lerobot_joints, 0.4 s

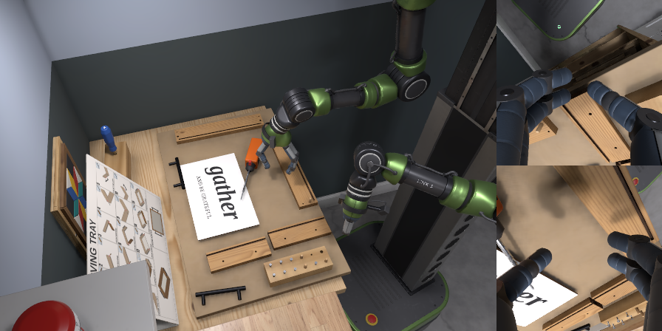R joints 8 -21 120 -13 -67 -136, 381 -253 949, 4 23 -97, -69 71 14, 55, tips 0 -36 145, 12 36 147, -12 36 146. L joints -49 -12 113 -32 -98 -97, 312 17 949, -10 -10 -99, 76 63 -14, 15, tips 0 17 145, 12 -16 147, -12 -15 146. Torso joints 784. Base. Camera 829 447 1951, -28 -57 -77, -88 47 -3
{"right_j1.pos": 8.1, "right_j2.pos": -21.1, "right_j3.pos": 119.6, "right_j4.pos": -13.2, "right_j5.pos": -67.5, "right_j6.pos": -136.3, "right_grip.pos": 44, "right_thumb_x.pos": 0.0, "right_thumb_y.pos": -36.5, "right_thumb_z.pos": 145.0, "right_index_x.pos": 11.5, "right_index_y.pos": 35.9, "right_index_z.pos": 146.8, "right_middle_x.pos": -11.5, "right_middle_y.pos": 36.0, "right_middle_z.pos": 146.1, "left_j1.pos": -48.8, "left_j2.pos": -11.9, "left_j3.pos": 112.9, "left_j4.pos": -32.4, "left_j5.pos": -98.0, "left_j6.pos": -96.6, "left_grip.pos": 12, "left_thumb_x.pos": 0.0, "left_thumb_y.pos": 17.0, "left_thumb_z.pos": 145.3, "left_index_x.pos": 11.5, "left_index_y.pos": -15.7, "left_index_z.pos": 146.9, "left_middle_x.pos": -11.5, "left_middle_y.pos": -15.3, "left_middle_z.pos": 146.4, "t1.pos": 784.1, "forward.pos": 0.0, "left.pos": 0.0, "turn_left.pos": 0.0}

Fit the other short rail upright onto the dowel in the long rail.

{"right_j1.pos": 8.6, "right_j2.pos": -21.1, "right_j3.pos": 119.5, "right_j4.pos": -12.8, "right_j5.pos": -67.2, "right_j6.pos": -136.9, "right_grip.pos": 44, "right_thumb_x.pos": 0.0, "right_thumb_y.pos": -36.3, "right_thumb_z.pos": 145.1, "right_index_x.pos": 11.5, "right_index_y.pos": 35.8, "right_index_z.pos": 146.9, "right_middle_x.pos": -11.5, "right_middle_y.pos": 36.1, "right_middle_z.pos": 146.1, "left_j1.pos": -49.1, "left_j2.pos": -11.6, "left_j3.pos": 112.7, "left_j4.pos": -32.5, "left_j5.pos": -98.3, "left_j6.pos": -96.4, "left_grip.pos": 12, "left_thumb_x.pos": 0.0, "left_thumb_y.pos": 16.8, "left_thumb_z.pos": 145.3, "left_index_x.pos": 11.5, "left_index_y.pos": -15.6, "left_index_z.pos": 146.9, "left_middle_x.pos": -11.5, "left_middle_y.pos": -14.6, "left_middle_z.pos": 146.4, "t1.pos": 784.1, "forward.pos": 7.3, "left.pos": 81.8, "turn_left.pos": -2.6}
